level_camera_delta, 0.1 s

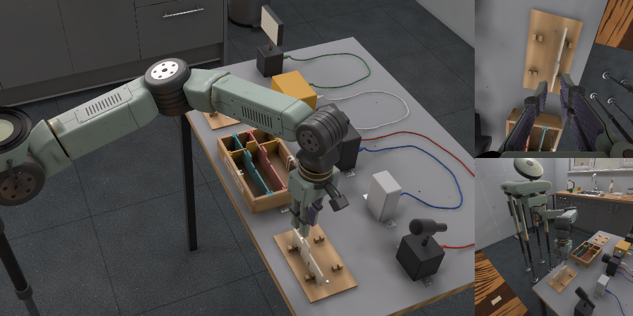R 154 916 746, -1 100 1, -83 0 -56, 20. Camera 1029, 1 70 71, 100 -2 0

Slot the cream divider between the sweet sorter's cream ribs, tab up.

R504509485499520500500
